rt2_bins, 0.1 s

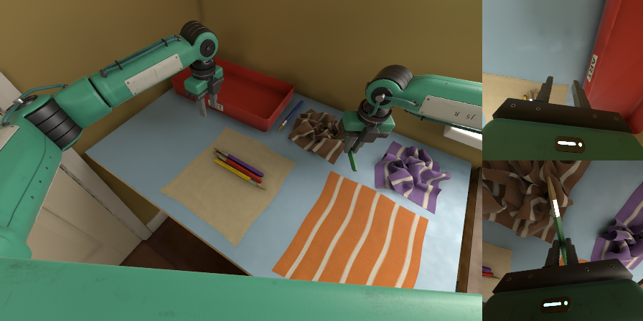R 566 -277 56, 0 0 -100, 1 -100 0, 13. L 676 146 82, 0 1 -100, 85 -52 0, 40. Base. Head 4 54. Camera 129 4 575, 58 4 -81, 7 -100 0

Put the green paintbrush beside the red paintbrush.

0 125 142 131 129 128 140 230 128 128 128 128 128 128 163 128 128 128 128 128
